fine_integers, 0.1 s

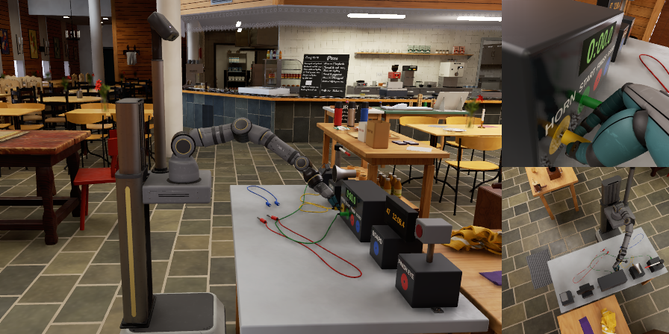R 671 -280 51, 57 1 -82, 2 -100 0, 2, tips 12 28 104, 13 48 106, 6 38 52. Base. Camera 203 -1855 588, 8 97 -23, 100 -8 2
67148,-28034,5092,-29908,-381,-9461,228,1195,2796,10405,1332,4773,10573,563,3796,5231,0,0,0

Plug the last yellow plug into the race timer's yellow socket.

67504,-27873,5034,-29890,-422,-9479,0,1806,5061,9453,1861,2293,9314,560,3814,5278,10,0,0
